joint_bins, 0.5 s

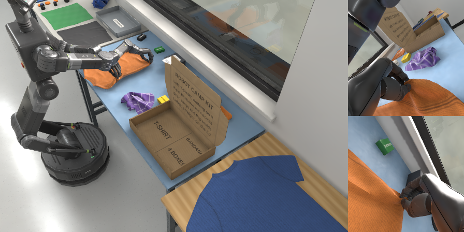R joints 68 4 -84 43 17 -56 56, 696 -94 53, 21 -34 -92, 98 6 21, 0, tips 17 46 121, 24 57 125, 4 53 124, -12 50 122, -27 52 109. L joints 32 12 -57 98 44 -42 -11, 403 -151 83, 16 -41 -90, -33 83 -44, 0, tips 15 -44 122, 18 -59 126, 3 -55 125, -12 -49 121, -27 -51 109. Torso joints 341. Base. Camera -168 -1655 1385, 39 56 -74, 82 -57 1

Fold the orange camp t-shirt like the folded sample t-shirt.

128 127 128 128 128 127 128 1 128 128 128 128 128 128 128 128 128 128 128 128 128 128 128 128 130 128 129 129 128 128 0 128 128 128 128 128 128 128 128 128 128 128 128 128 128 128 128 128 128 128
